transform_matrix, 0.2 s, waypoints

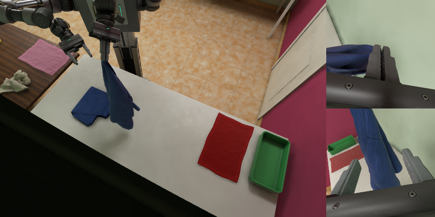R 514 -78 579, 76 60 -26, 62 -78 0, 70. L 651 90 729, 86 -5 -50, 30 -74 60, 3. Base. Camera 1158 307 1272, -45 2 -89, 2 100 1
right matrix: 0.201 0.623 0.756 0.514 0.161 -0.782 0.602 -0.078 0.966 0.001 -0.257 0.579; gripper: 0.070
left matrix: 0.404 0.301 0.864 0.651 0.669 -0.741 -0.054 0.090 0.624 0.600 -0.500 0.729; gripper: 0.003
base: 0.000 0.000 0.000

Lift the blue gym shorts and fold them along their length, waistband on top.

right matrix: 0.208 0.582 0.786 0.520 0.152 -0.814 0.561 -0.078 0.966 0.003 -0.258 0.577
left matrix: 0.267 0.369 0.890 0.660 0.868 -0.493 -0.056 0.078 0.418 0.788 -0.452 0.728; gripper: 0.002
base: 0.000 0.000 0.001
